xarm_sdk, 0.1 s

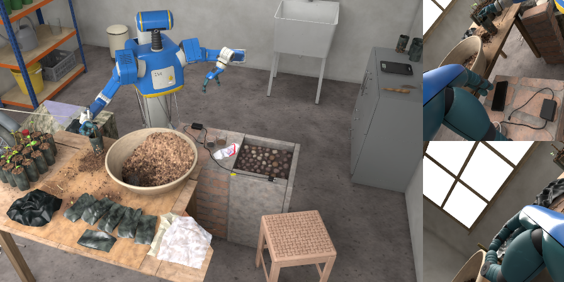R 409 -531 862, 86 50 14, 50 -87 2, 0, tips 18 38 106, 19 52 108, 7 45 63. L 400 204 936, 0 0 -100, -17 98 0, 96, tips 15 12 123, 21 -106 124, 4 -106 125. Base. Camera 2153 -732 2137, -68 36 -63, 47 88 0
right.set_servo_cartesian([408.9, -530.9, 862.1, 7.9, -81.8, -158.0])
right.set_gripper_position(0)
right.move_thumb(17.7, 37.7, 106.4)
right.move_index(19.1, 51.8, 108.0)
right.move_middle(6.8, 44.9, 63.0)
left.set_servo_cartesian([400.1, 204.1, 935.8, 179.9, -0.1, -170.0])
left.set_gripper_position(850)
left.move_thumb(15.2, 12.0, 123.1)
left.move_index(21.2, -105.7, 124.2)
left.move_middle(4.1, -106.2, 125.3)
base.move(0.0, 0.0, 0.0)

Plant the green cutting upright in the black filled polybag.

right.set_servo_cartesian([409.0, -530.5, 854.7, 7.7, -81.8, -157.7])
right.move_thumb(17.8, 42.4, 104.0)
right.move_index(20.0, 47.3, 105.4)
right.move_middle(6.8, 45.0, 63.0)
base.move(0.1, 0.2, 0.0)
